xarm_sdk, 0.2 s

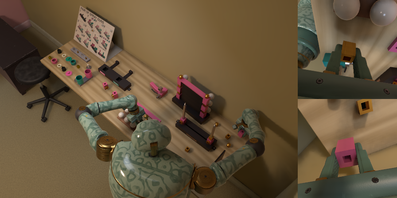R 587 -405 63, 0 0 -100, 58 81 0, 30. L 421 220 78, -17 -33 -93, 89 -46 0, 22. Base. Camera -411 -201 1641, 54 23 -81, 35 -94 -3
right.set_servo_cartesian([586.6, -405.0, 62.7, 180.0, 0.2, 144.5])
right.set_gripper_position(232)
left.set_servo_cartesian([421.0, 220.1, 78.3, 179.8, 21.6, 62.6])
left.set_gripper_position(169)
base.move(0.0, 0.0, 0.0)

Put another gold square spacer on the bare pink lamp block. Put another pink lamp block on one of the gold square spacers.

right.set_servo_cartesian([585.0, -402.1, 79.3, 180.0, 0.2, 153.7])
right.set_gripper_position(8)
left.set_servo_cartesian([435.8, 192.9, 125.6, 180.1, 22.1, 63.1])
left.set_gripper_position(0)
